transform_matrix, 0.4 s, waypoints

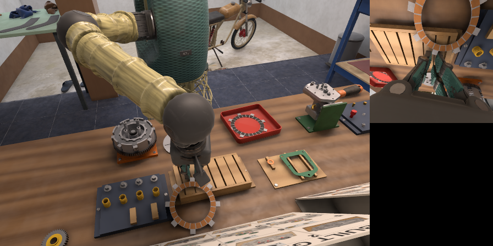R 909 -200 61, -29 10 -95, -30 -95 -1, 11. Base. Camera 1266 -307 529, -73 19 -65, 29 96 -4
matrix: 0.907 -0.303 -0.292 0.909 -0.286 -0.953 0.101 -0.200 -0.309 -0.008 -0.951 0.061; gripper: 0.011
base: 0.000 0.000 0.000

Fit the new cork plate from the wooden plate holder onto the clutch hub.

matrix: 0.901 -0.316 -0.296 0.900 -0.299 -0.949 0.103 -0.197 -0.314 -0.004 -0.950 0.091; gripper: 0.000
